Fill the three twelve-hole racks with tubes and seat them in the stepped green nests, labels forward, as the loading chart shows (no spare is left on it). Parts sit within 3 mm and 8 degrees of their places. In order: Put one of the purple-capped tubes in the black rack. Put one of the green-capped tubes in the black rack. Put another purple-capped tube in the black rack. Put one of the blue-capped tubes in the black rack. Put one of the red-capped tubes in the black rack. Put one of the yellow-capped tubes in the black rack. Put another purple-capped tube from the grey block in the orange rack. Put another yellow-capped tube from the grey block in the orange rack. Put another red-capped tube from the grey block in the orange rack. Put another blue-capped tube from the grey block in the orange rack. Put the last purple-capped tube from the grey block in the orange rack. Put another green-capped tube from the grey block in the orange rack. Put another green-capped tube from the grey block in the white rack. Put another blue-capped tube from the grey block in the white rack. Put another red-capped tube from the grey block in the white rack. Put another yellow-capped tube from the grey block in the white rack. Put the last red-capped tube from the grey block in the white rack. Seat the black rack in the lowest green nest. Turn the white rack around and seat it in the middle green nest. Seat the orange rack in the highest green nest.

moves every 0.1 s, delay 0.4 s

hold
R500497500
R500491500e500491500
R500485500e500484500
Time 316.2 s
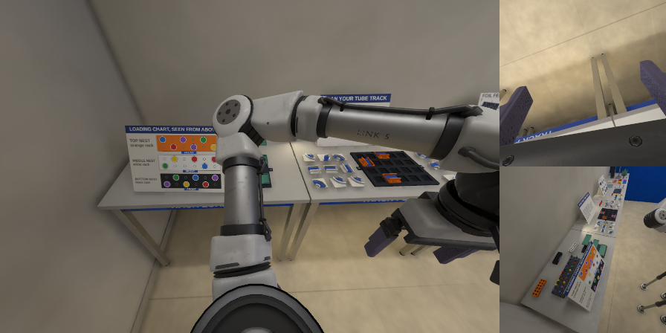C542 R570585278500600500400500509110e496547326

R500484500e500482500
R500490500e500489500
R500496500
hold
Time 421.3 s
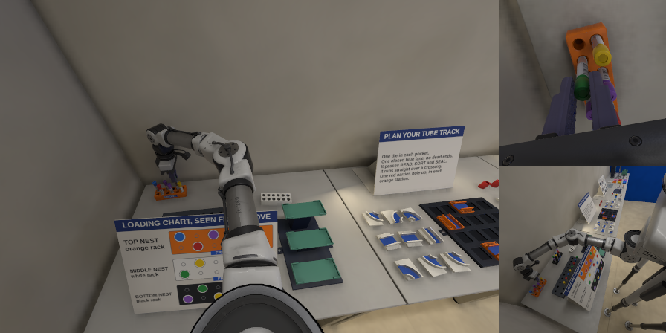C542 R416650384498600499519499402015e490578333

hold
hold
hold
hold
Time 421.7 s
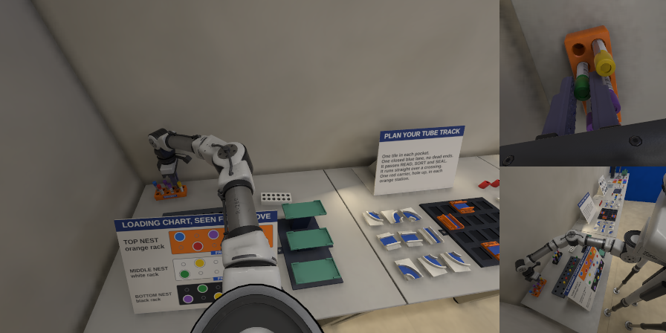C542 R416653384498600500519500402015e490579333

R500498500
R500491500
R501482499
R504472497
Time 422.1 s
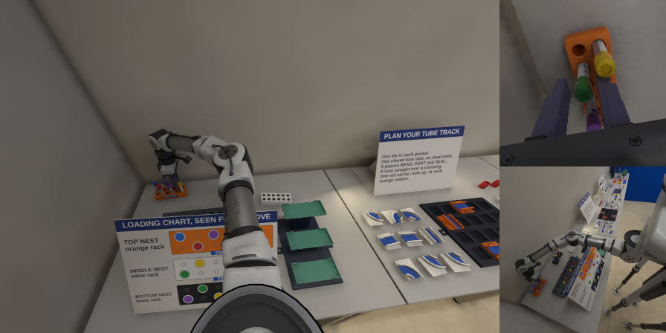C542 R416653384498600500519500402028e490579333

R510467495500501500500e514478500
R522475489
R535487482500502500500
R544497477499503500500e553486497
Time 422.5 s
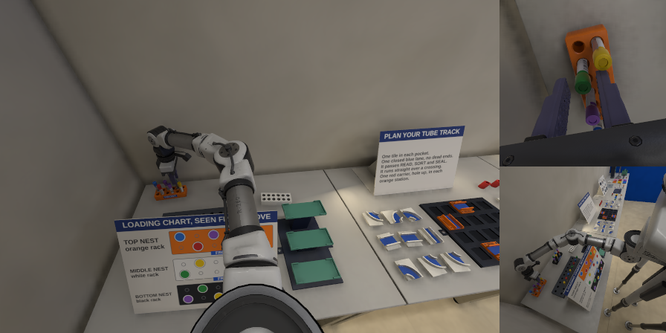C542 R417647384498600500519500402028e492576333

R548501475499504500500e556487493
R550503473499503499500e554488490
R551504473500503499500e553490487
R551504473500503499500e551491484
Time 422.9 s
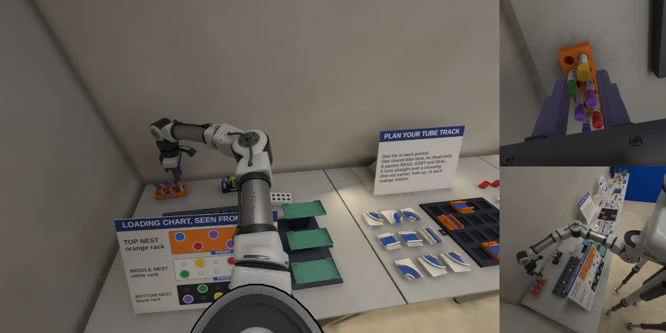C542 R429640377498600500516500401028e508568333

R550504474500503500500e549491481
R550504474499503500500e547490478
R551505474499504499500e546491475
R551505473499504499500e544492472
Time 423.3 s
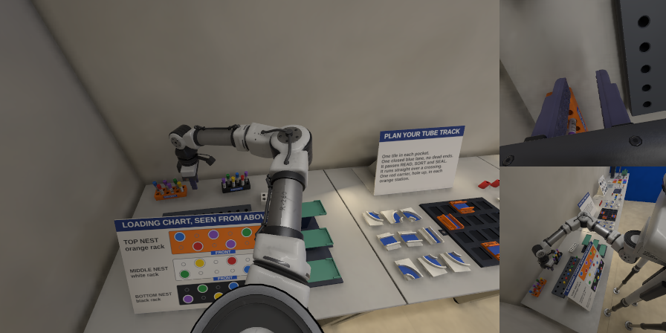C542 R453642365499600501511501401028e530563328

R550504474500503499500e543492469
R550504474500503500500e541493466
R549504474500503500500e539493464
R544504477500503499500e533494466
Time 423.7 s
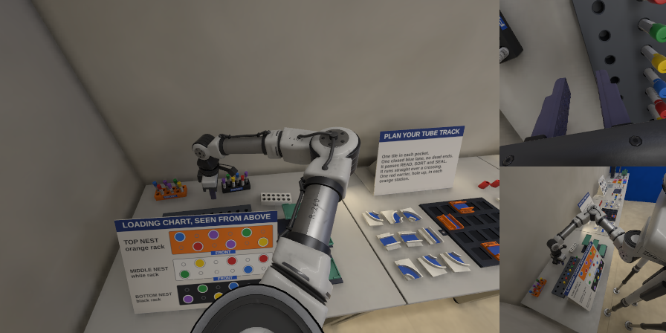C542 R471643355499600500506500400028e550559317

R538503481500503499500e525494470
R528503485
R519502490499501500500
R509501495
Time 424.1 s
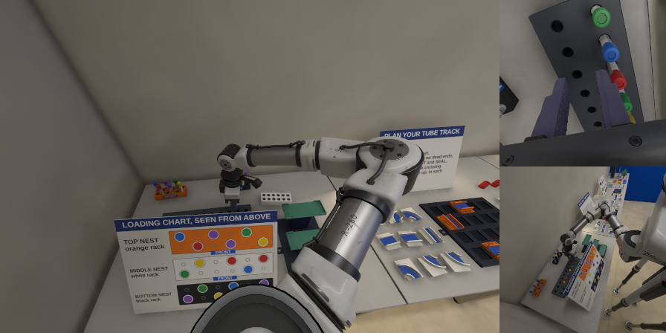C542 R493645344500600501501501400028e566557303

R503501499
hold
hold
R499505499
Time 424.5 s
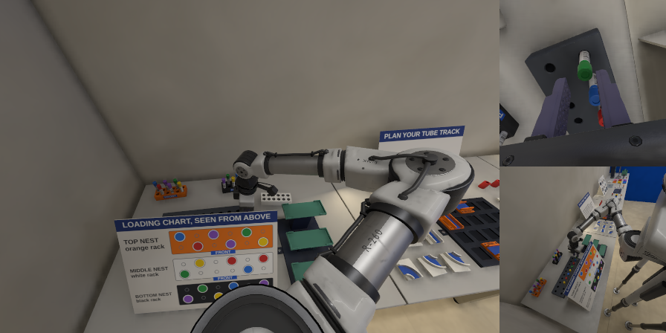C542 R500646340500600500500500400028e572556296

R499511499
R499517499
R500518500
R500513500
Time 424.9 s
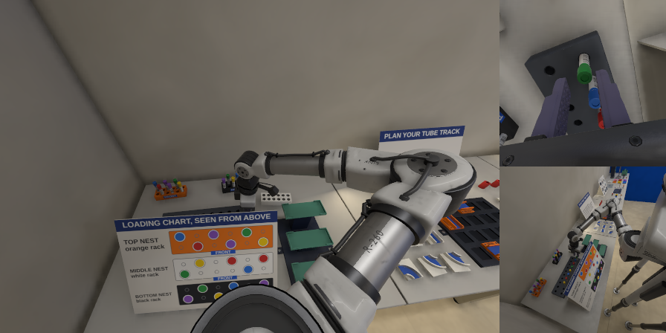C542 R500647340500600500500500400028e572556296

R500507500
hold
hold
R500500500500500500483
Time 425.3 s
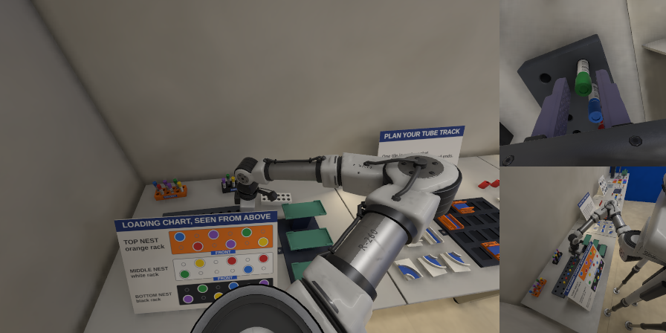C542 R500653340500600500500500400028e572560298

hold
hold
hold
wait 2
R500498500
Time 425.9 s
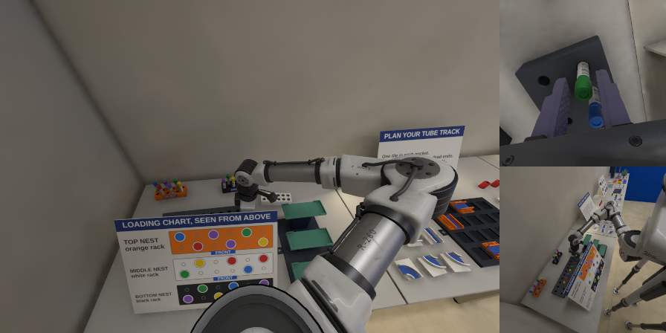C542 R500654340500600500500500400028e572561298

R500490500e498491498
R500479500e499485494
R501466500e505490489
R504459502e510498486
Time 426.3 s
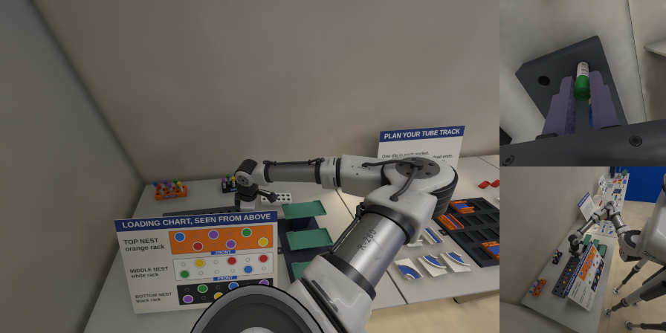C542 R500653340500600500500500400015e572561298

R512465508
R522478515
R533492525
R543503531e509508490
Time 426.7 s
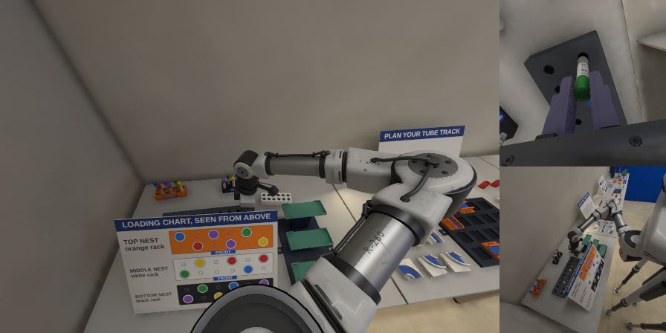C542 R500641340500600500500500400015e574557294

R547509535e508510493
R548510535e506511496
R548510535e504514500
R548510534e503513501
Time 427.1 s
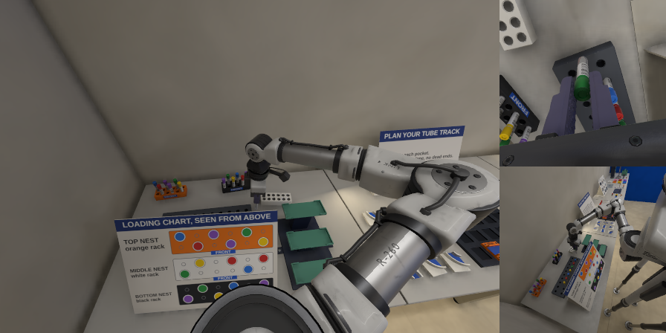C542 R515636351500600499500499400015e577558289

R543509531e501512503
R537508527e499509505
R527506521
R518504515
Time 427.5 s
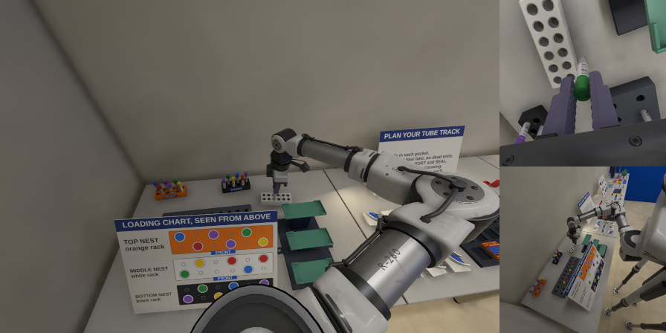C542 R535641365500600499500499400015e579564289

R509502507501500500500
hold
hold
R500500500
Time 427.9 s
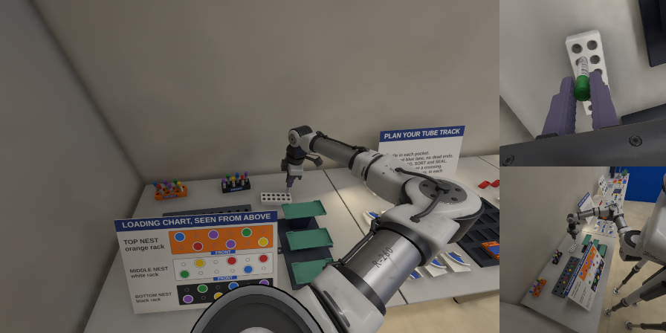C542 R545643373500600499500499400015e578567291

R500501500
R500506499
R500512499
R500517499
R500519500
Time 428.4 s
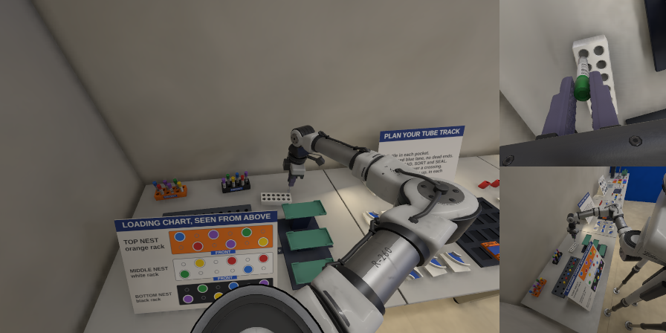C542 R545643373500600500500500400015e579567291

R500518500e500508502
R500516500e499505503
R500511500
R500505500500500500513
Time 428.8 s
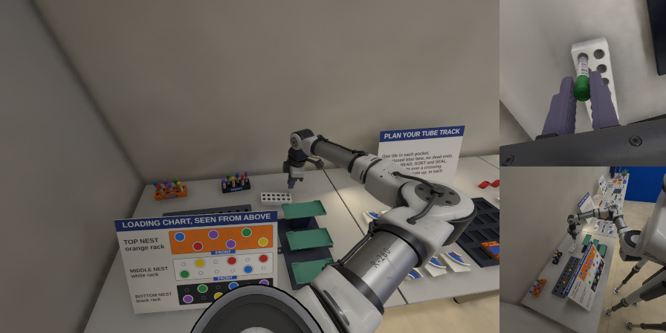C542 R545649373500600500500500400015e579571291

R500502500
hold
hold
hold
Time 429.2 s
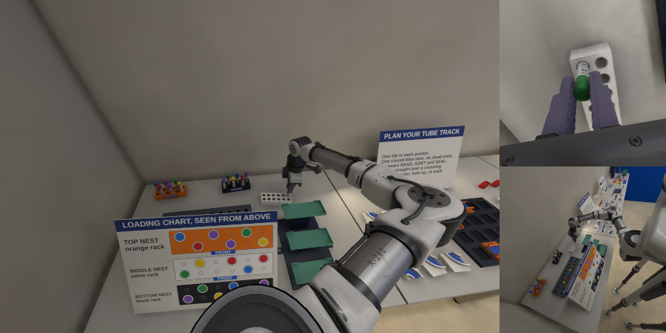C542 R545654373500600500500500400015e579573292

hold
R500498500
R500489500
R499478499
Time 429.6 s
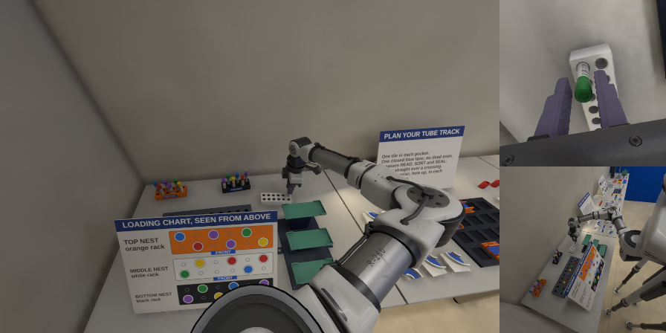C542 R545654373500600500500500400028e579573292

R496468497
R489465493e499478495
R476475485
R463489477
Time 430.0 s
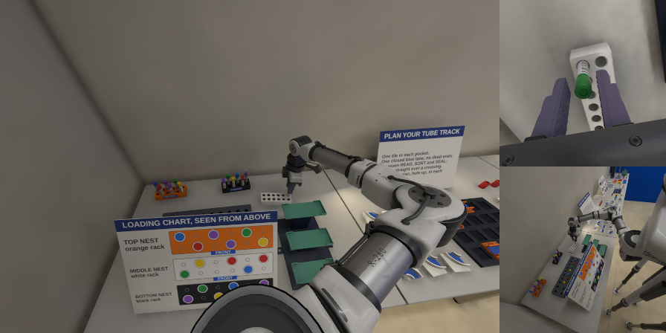C542 R545648372500600500500500400028e579571291

R455500472500500500500e498493500
R451505470e496492503
R449507469e494494507
R449507468e492495510
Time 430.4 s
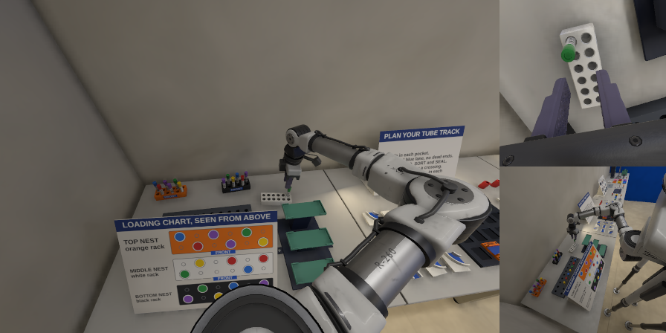C542 R536640367500600500500500400028e579564289

R450508468499500500500
R450508469
R453507471
R459506474e486499518
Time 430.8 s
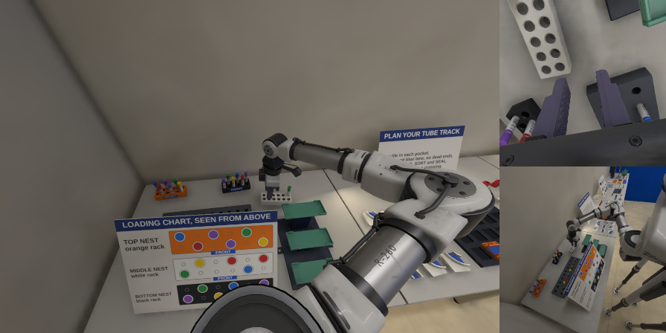C542 R513642352500600500500500400028e577561291

R469505480
R479503487
R489501494
R497500498500500500500
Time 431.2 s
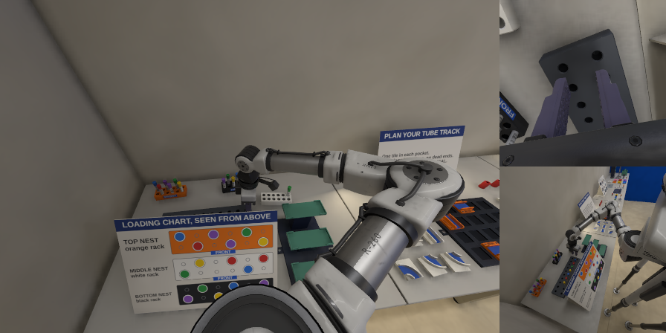C542 R497645342500600500500500400028e571561299

R500500500
hold
R500501501
R500505501
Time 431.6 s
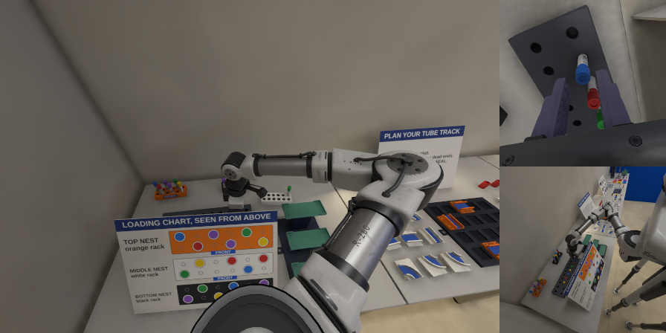C542 R491646339500600500500500400028e569561302

R500511500
R500516500
R500518500
R500513500
R500507500
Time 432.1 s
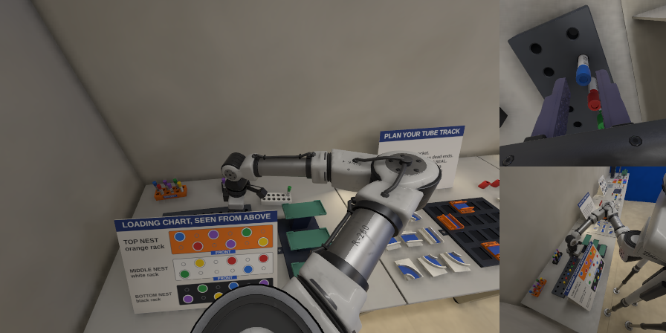C542 R491649339500600500500500400028e569562302

R500502500
hold
R500500500500500500483
hold
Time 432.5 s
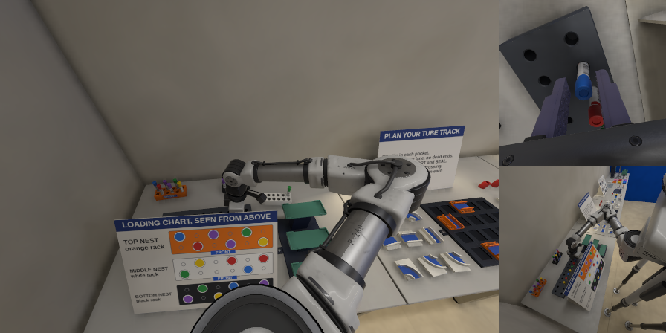C542 R491653339500600500500500400028e569566303

hold
hold
hold
hold
R500499500
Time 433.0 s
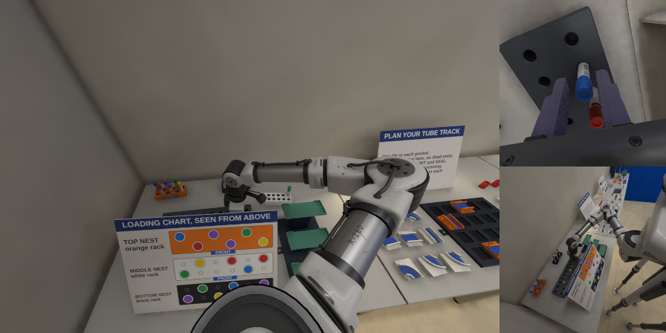C542 R491653339500600500500500400015e569566304

R500492500e500492498
R500482500e500487496
R501470500e502482492
R502463501e503481490
R506465506e503484490
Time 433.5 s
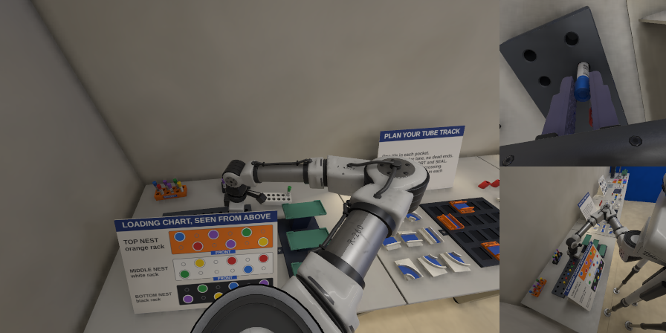C542 R491651339500600500500500400015e569565303

R512475513e504490491
R522490523e506498492
R530501531e508506493
R535508536e508511495
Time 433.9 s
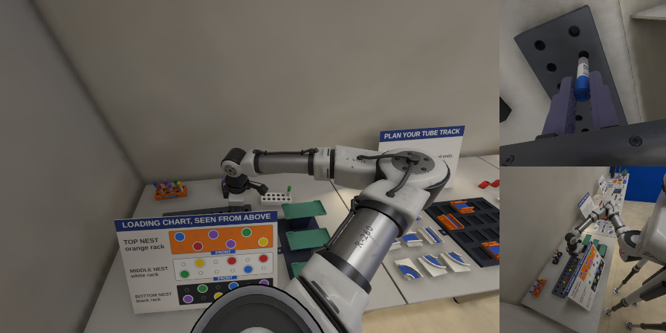C542 R492639340500600500500500400015e570558300

R536511538e506513498
R537511538e504512500
R536511537e502512502
R532510533501500500500e501512503
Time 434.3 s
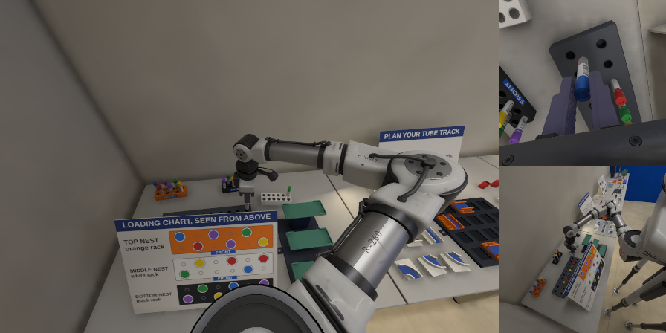C542 R505638353500600499500499400015e572559297

R527509528e499511505
R520506521e499506503
R513504514
R506502507
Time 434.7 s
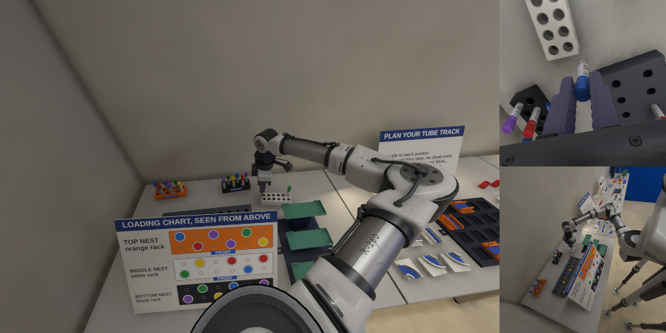C542 R519642368500600500500500400015e573565298

hold
hold
hold
R500504501
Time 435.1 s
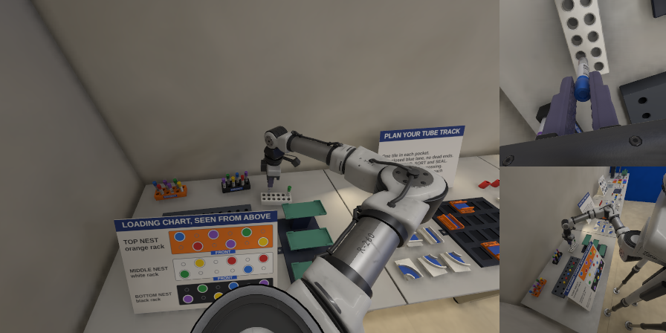C542 R524644373500600500500500400015e573567299

R500508501
R500514501
R500517500
R500518500
R500516500
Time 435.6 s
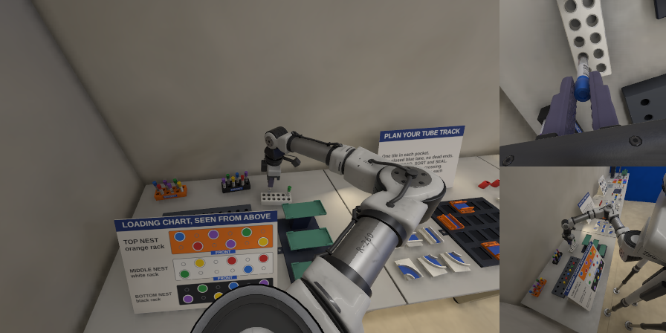C542 R524646373500600500500500400015e572568300

R500511500
R500505500500500500513e499499501
R500502500
hold
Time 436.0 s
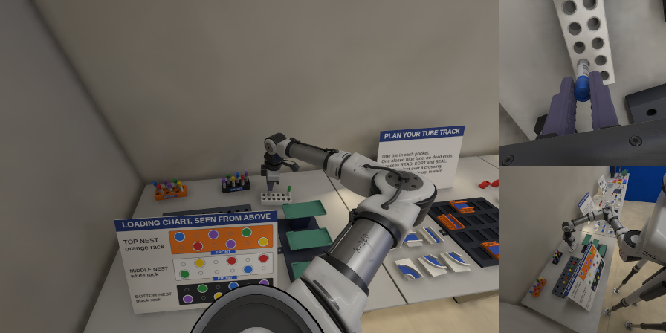C542 R524652373500600500500500400015e573572300

hold
hold
hold
R499498500
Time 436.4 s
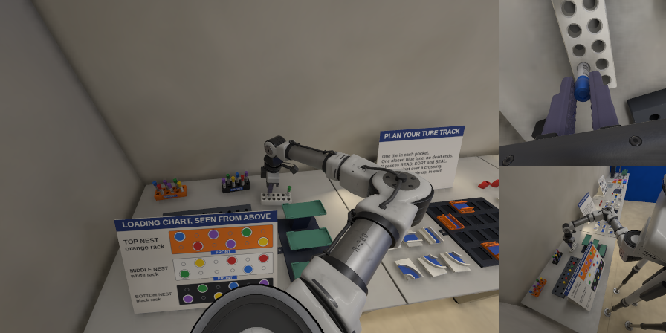C542 R524654373500600500500500400028e572572301

R499491500
R499482500
R498473497
R494469494e500483496
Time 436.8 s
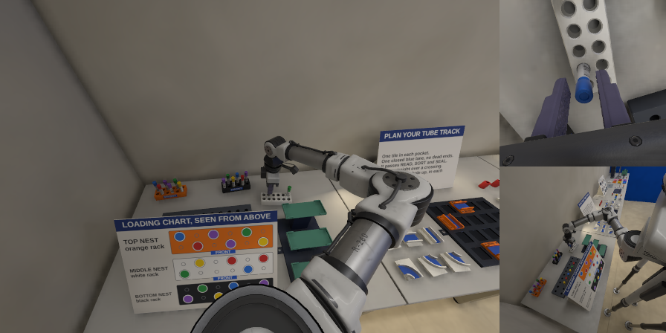C542 R524654373500600500500500400028e572572301

R484475486e499481496
R474486478
R466497471
R461503467
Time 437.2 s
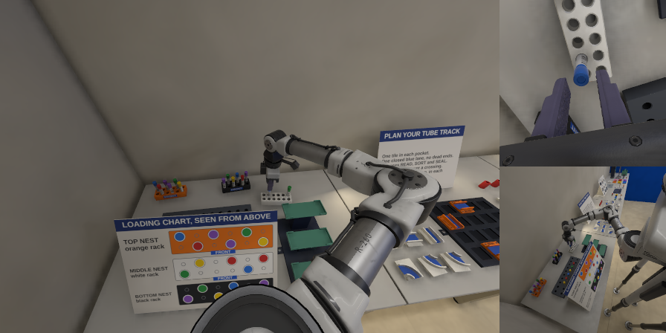C542 R521643371500600500500500400028e573567299

R459507465e494496506
R458507465e491494509
R459506465
R460506465
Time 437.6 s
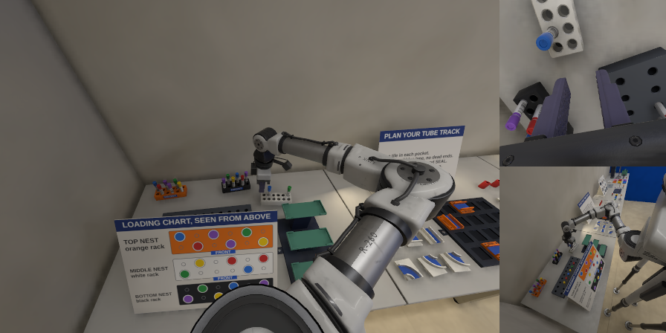C542 R507642359500600501500501400028e572563299

R464506469
R469505474499500500500e488499513
R478504481e488498511
R486503487
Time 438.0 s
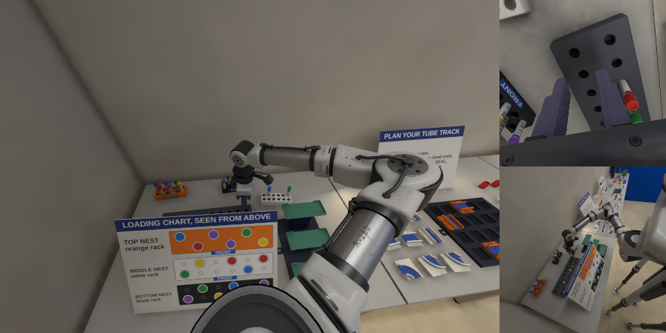C542 R493644347500600501500501400028e568562303

R493501493
R497500498
hold
hold
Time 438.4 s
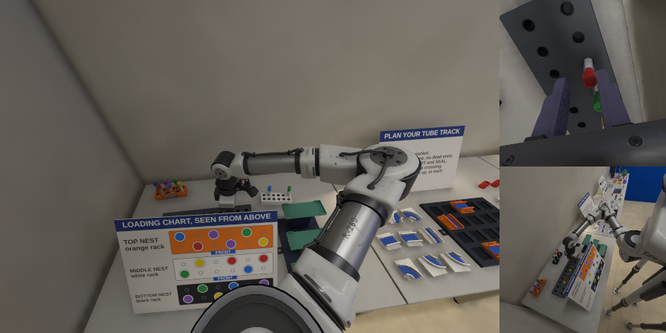C542 R483646338500600500500500400028e564561307

R500506501
R500511501
R499517501
R500518500
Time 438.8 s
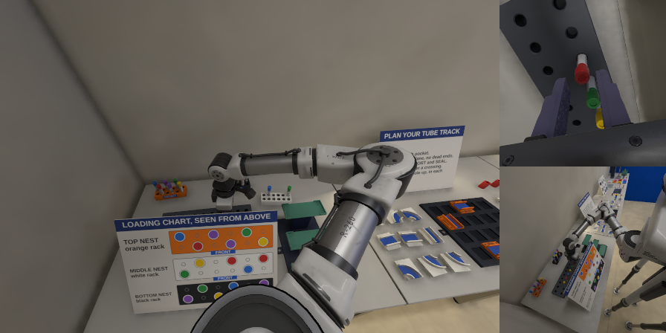C542 R482646337500600500500500400028e563561308

R500513500
R500507500
hold
hold
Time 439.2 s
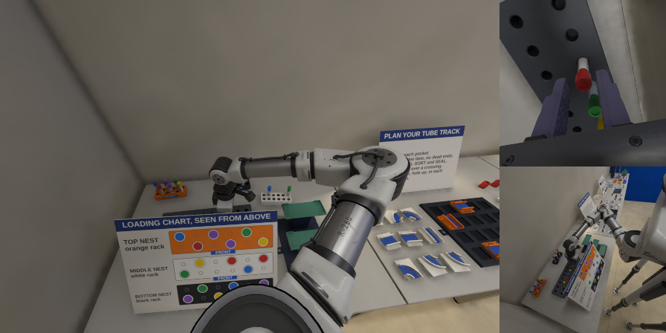C542 R482652338500600500500500400028e563565309

R500500500500500500483
hold
hold
hold
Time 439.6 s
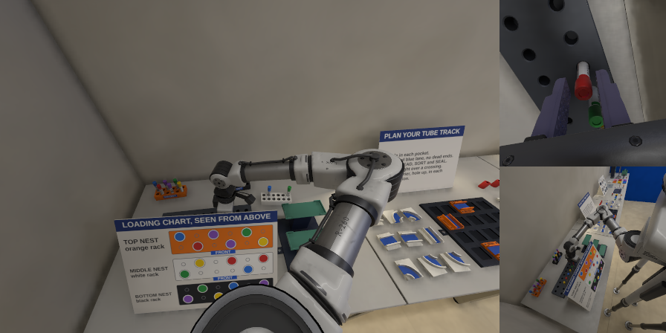C542 R482653338500600500500500400028e563566310

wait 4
R500498500
R500490500e500492498
R501480500e501486495
R502467501e502481492
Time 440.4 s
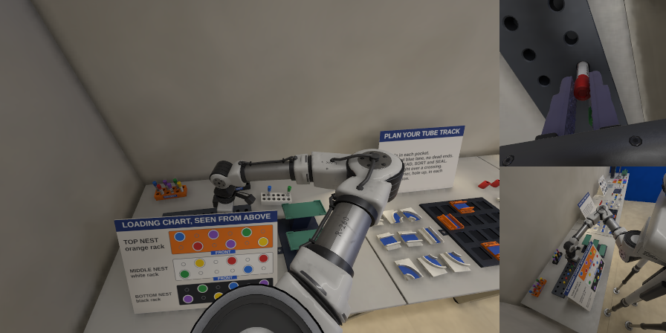C542 R482653338500600500500500400015e563566310

R504459502e505478488
R512465507
R522478513
R534494522
